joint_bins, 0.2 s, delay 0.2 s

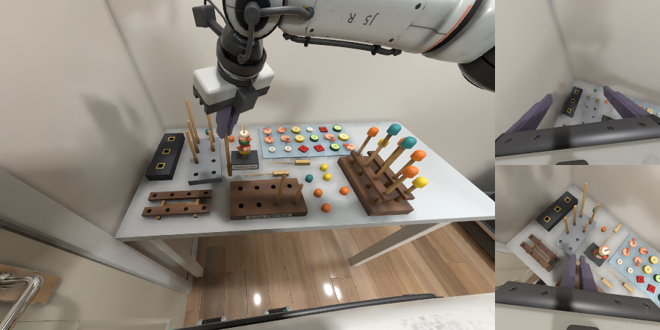R joints 111 21 -89 100 -88 79 -129, 488 9 217, 36 21 -91, 50 -86 0, 9. L joints 142 0 -125 37 117 -94 50, 611 155 483, 52 24 -82, 42 -91 0, 128. Torso joints 351. Camera 149 -9 459, 67 -8 -74, -11 -99 0

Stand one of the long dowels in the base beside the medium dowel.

128 158 132 150 131 132 120 0 128 128 128 128 128 128 128 255 128
